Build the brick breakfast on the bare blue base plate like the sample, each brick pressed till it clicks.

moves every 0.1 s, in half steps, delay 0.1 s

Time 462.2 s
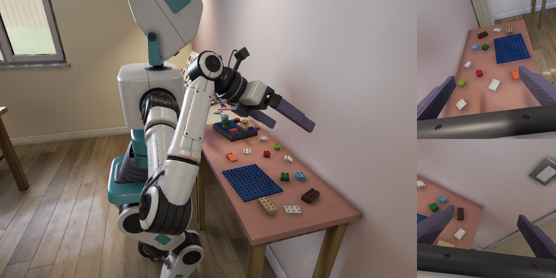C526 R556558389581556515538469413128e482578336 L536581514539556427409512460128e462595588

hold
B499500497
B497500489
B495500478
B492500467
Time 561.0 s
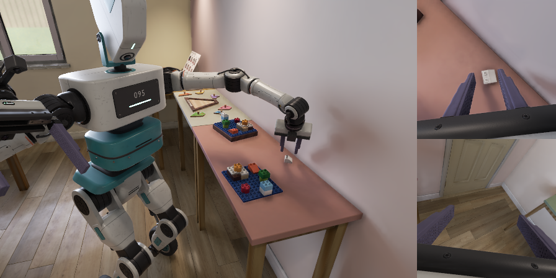C526 R435557333566556450461469413128e346578352 L591623473516587547595500468045e531553497

L507518507
L502510501
L500504500500500500500
hold
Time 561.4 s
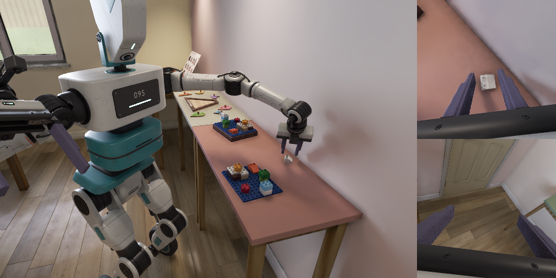C526 R435557333566556450461469413128e346578352 L592626475514587548596500471045e531554496

hold
hold
L500516500
L500532500
L500536500
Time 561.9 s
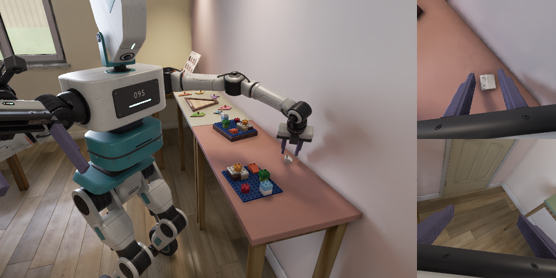C526 R435557333566556450461469413128e346578352 L592628474514587548596500471045e531556495

L500528500
L500518500
L500510500
L500506500
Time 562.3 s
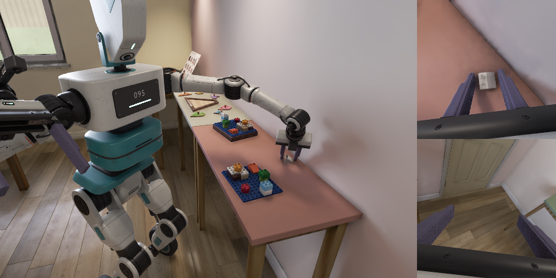C526 R435557333566556450461469413128e346578352 L592633474514587548596500471045e531559494

hold
hold
hold
L500500500500502500472
hold
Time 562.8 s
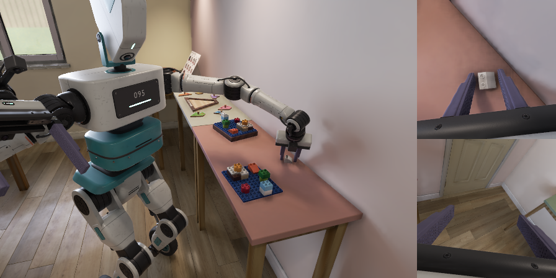C526 R435557333566556450461469413128e346578352 L592634474514587548596500471045e531559494

L500500500500500500500
hold
hold
hold
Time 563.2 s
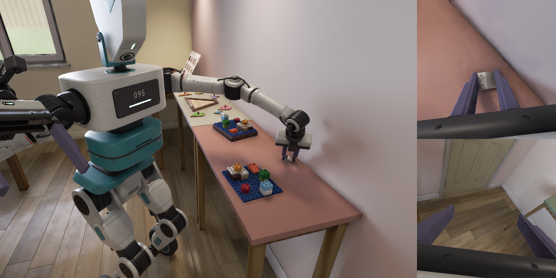C526 R435557333566556450461469413128e346578352 L592634474515587548596500470031e531559495

L500492497
L500478497500502500500
L496470492500512500500
L489474485500524500500e506468529
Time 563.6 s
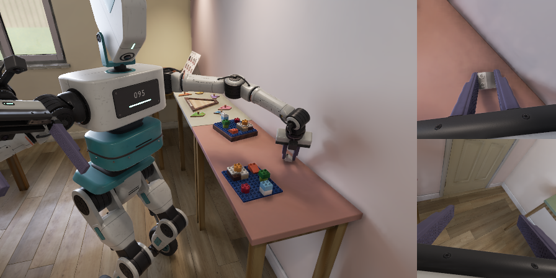C526 R435557333566556450461469413128e346578352 L592630474517587547594500467031e531556496

L485482477500532500500e505468531
L483484473500534500500
L481486472499536502500
L480486469499538502500
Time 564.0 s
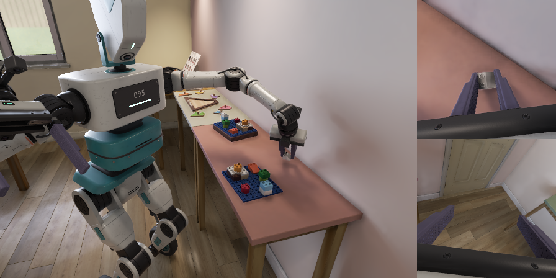C526 R435558333566556450461469413128e346578352 L588627469527586542585500447031e532551502

L480488469500538500500
L480488469500536500500
L482490470500536500500
L482490467500536500500
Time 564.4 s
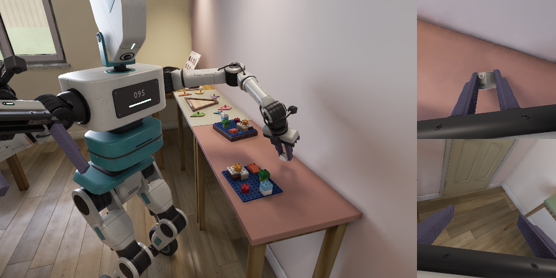C526 R435557333566556450461469413128e346578352 L584624461539587532564500423031e532547508

L480490469502536501500
L480490469500538503500
L480490469499538502500
L480492469500536500500
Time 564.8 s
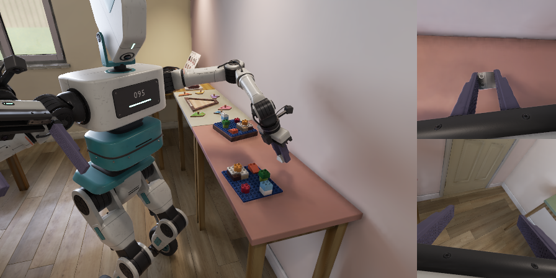C526 R435557333566556450461469413128e346578352 L580622455545587522543500410031e532545511

L480492469500536500500
L480492469500538500500
L480492469500538500500
L480492469500536500500e497486515
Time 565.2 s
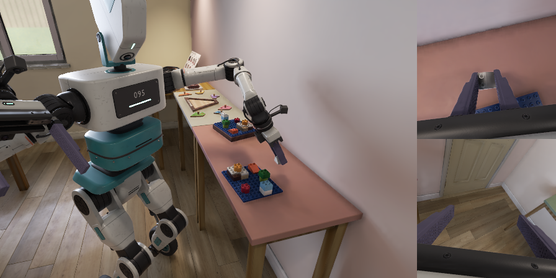C526 R435557333566556450461469413128e346578352 L575620448549587508515500401031e532544515

L480492469499536502500
L480492469499538502500
L480492469500538500500
L480494469500536500500
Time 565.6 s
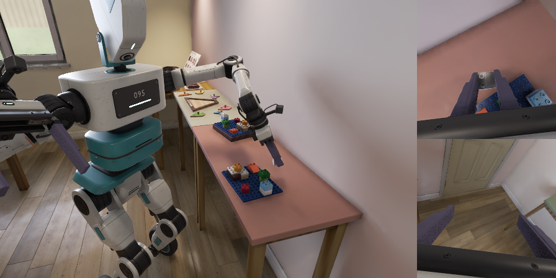C526 R435557333566556450461469413128e346578352 L571618441549587494487500401031e531542518

L479494468500536500500
L479494468500538500500
L480492469499538502500
L480494469499536502500
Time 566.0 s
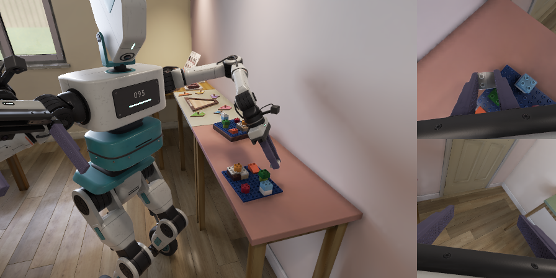C526 R435557333566556450461469413128e346578352 L567617434546587480460501408031e531542520

L482494467500536500500
L479496468500538500500
L480496469500538500500e499498504
L480496469498538499500e499496502
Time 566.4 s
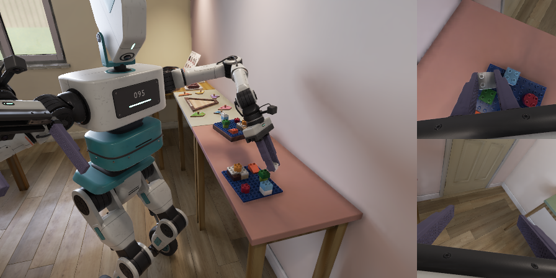C526 R435557333566556450461469413128e346578352 L562615427537587467433500425031e531542522

L482496467498536499500
L480498469500534500500
L481500472499532502500
L485502477500528500500
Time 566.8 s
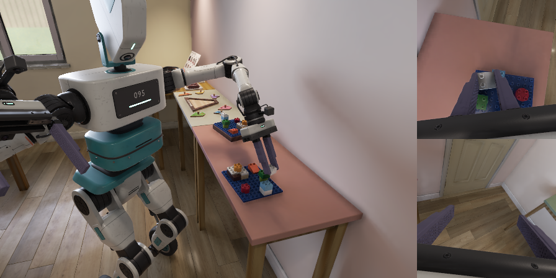C526 R435557333566556450461469413128e346578352 L557615420527587458416500445031e531543522

L490504480500524500500
L488506482500522500500
L490506486500518500500
L494508491500514500500
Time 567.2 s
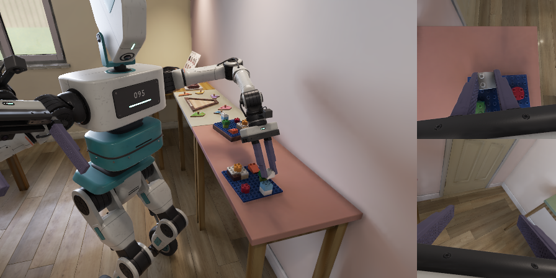C526 R435557333566556450461469413128e346578352 L555616416521587455409500458031e532544521

L496510495500510500500
L500512497500508500500
L498512499500506500500
L498512499
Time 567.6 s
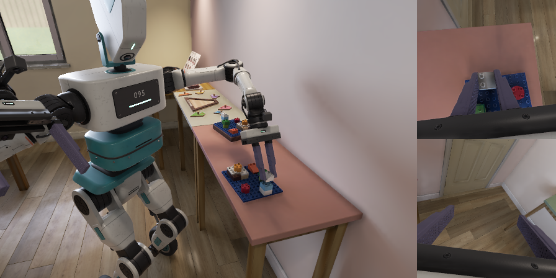C526 R435557333566556450461469413128e346578352 L555618415517587453406500465031e532546520

L500508500
hold
hold
L500506500
L500512500
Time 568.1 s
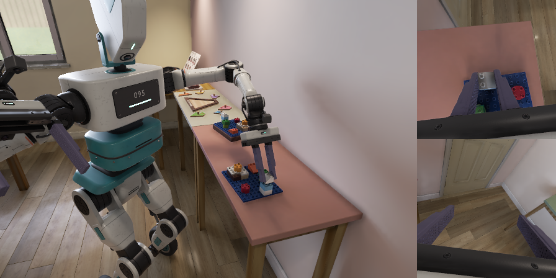C526 R435557333566556450461469413128e346578352 L555620415517587453406500466031e532547520

L500512500
L502510501
L500512500
L500516500
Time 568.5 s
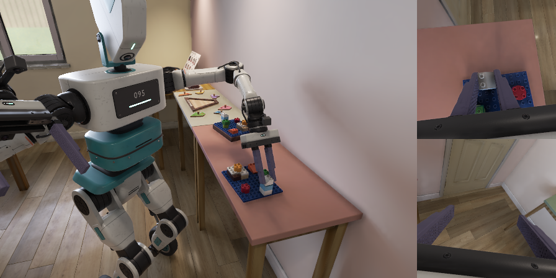C526 R435557333566556450461469413128e346578352 L555622415517587453406500466031e532548520

L499524502502500501500
L499530502
L499532502
hold
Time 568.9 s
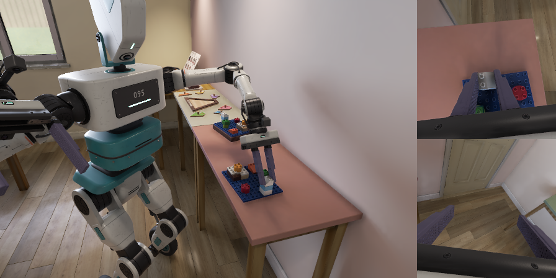C526 R435557333566556450461469413128e346578352 L555623415518586453406500466031e532549520

L499520502
L499512502
L500506500502500501500
L500502500
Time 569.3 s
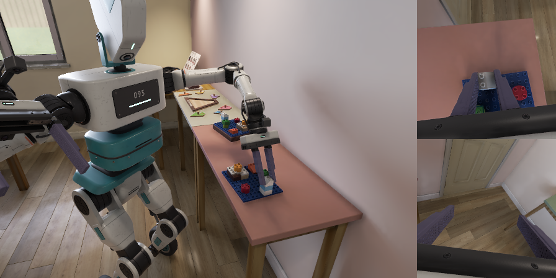C526 R435558333566556450461469413128e346578352 L555623415517587453406500466031e532549520

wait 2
L500502500500500500540
L500502500500500500540
L500502500500500500540
L500502500502500501540
L500500500500500500534
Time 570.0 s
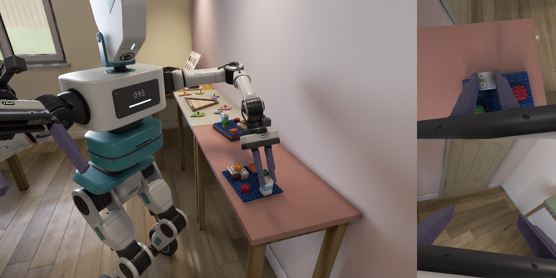C526 R435557333566556450461469413128e346578351 L555623415517587453406500466041e532549520

hold
L500498500500500500500
hold
hold
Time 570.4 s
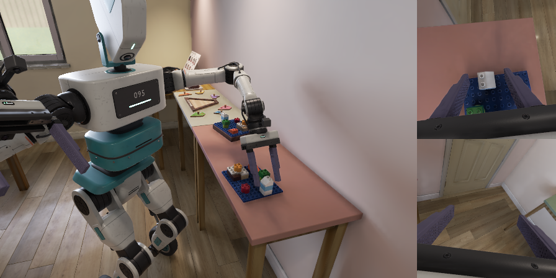C526 R435557333566556450461469413128e346578352 L555623415517587453406500466074e532549520

hold
L502490501
L500474500e498482499
L493454507
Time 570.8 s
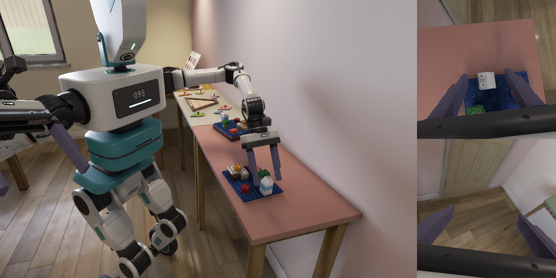C526 R435557333566556450461469413128e346578352 L555621415517587453406500466075e532549520

L479436519
L464432536
L451442548
L452460547
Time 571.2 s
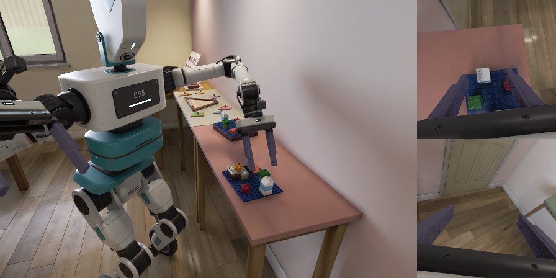C526 R435557333566556450461469413128e346578352 L548607422517587453406500466075e530541529

L464474536
L478486521
hold
hold
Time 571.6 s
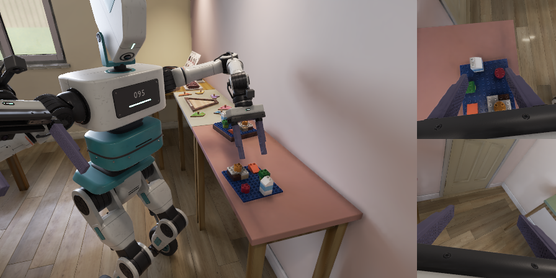C526 R435557333566556450461469413128e346578352 L542603428517587453406500466075e528540534

L500502500
hold
hold
hold
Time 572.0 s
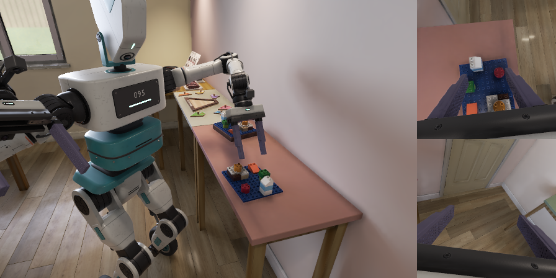C526 R435557333566556450461469413128e346578352 L542603428517587453406500466075e528540534

hold
hold
hold
hold
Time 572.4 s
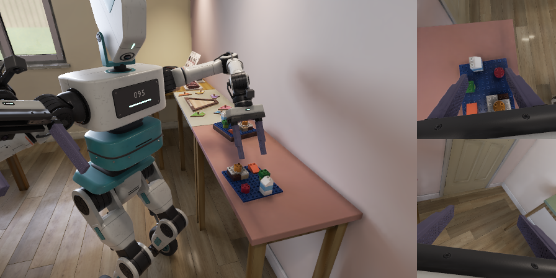C526 R435557333566556450461469413128e346578352 L542603428517587453406500466075e528540534

done
